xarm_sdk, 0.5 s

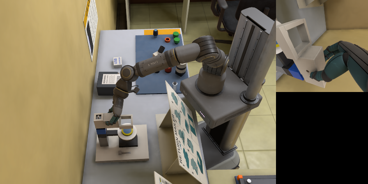R 614 14 231, 53 -24 -81, 40 92 -1, 38, tips 13 12 105, 18 62 105, 3 63 105. Base. Camera 792 702 1225, -27 -59 -76, -89 45 -3
arm.set_servo_cartesian([614.2, 14.5, 230.5, -179.1, 35.8, 156.8])
arm.set_gripper_position(399)
arm.move_thumb(12.9, 11.9, 104.5)
arm.move_index(17.6, 62.2, 105.5)
arm.move_middle(3.3, 62.6, 105.0)
base.move(0.0, 0.0, 0.0)

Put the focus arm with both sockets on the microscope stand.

arm.set_servo_cartesian([614.6, 12.9, 220.6, -179.0, 35.8, 156.7])
arm.set_gripper_position(244)
arm.move_thumb(14.5, 44.9, 94.5)
arm.move_index(16.9, 39.9, 98.9)
arm.move_middle(3.6, 51.0, 101.6)
base.move(-0.1, 0.0, 0.0)
